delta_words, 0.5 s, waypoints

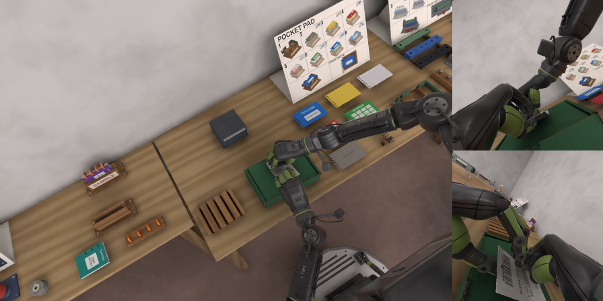R 32 986 436, -47 87 -12, -88 -47 -3, 0, tips 14 47 121, 25 48 125, 3 49 124, -12 51 122, -27 53 109. L 82 962 390, -19 57 80, 27 81 -52, 17, tips 15 -30 125, 21 -62 126, 4 -61 126, -12 -59 122, -28 -62 109. Base. Camera 1070, -13 88 46, 99 15 0

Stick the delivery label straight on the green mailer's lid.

R right 1 down 7 tipaway 0 open 1t505523489i494486492m502493497r500501500l499500500 L right 1 up 1 near 4 tipaway 0 open 5t500503499i500500499m500498500r500496500l500497500 B500500500
